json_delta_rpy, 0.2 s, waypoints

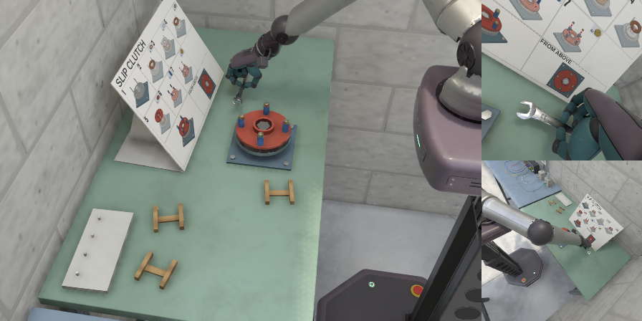R 557 -378 902, -1 -2 -100, 98 -18 -1, 2, tips 17 34 106, 19 57 107, 7 45 63, -10 43 56, -22 42 51. Base. Camera 360 815 1875, 12 -68 -73, -99 -17 0

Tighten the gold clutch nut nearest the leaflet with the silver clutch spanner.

{"arm": {"position": {"x": 9.6, "y": 10.9, "z": 22.0}, "rotation": {"roll": 0.4, "pitch": 2.6, "yaw": 7.5}, "grip": 0.00, "thumb": {"thumb_x": 0.5, "thumb_y": 5.3, "thumb_z": -3.2}, "index": {"index_x": 0.3, "index_y": -3.5, "index_z": -1.3}, "middle": {"middle_x": 0.0, "middle_y": 0.0, "middle_z": -0.1}, "ring": {"ring_x": -0.5, "ring_y": -0.4, "ring_z": 0.6}, "little": {"little_x": 0.4, "little_y": 0.0, "little_z": -0.1}}}
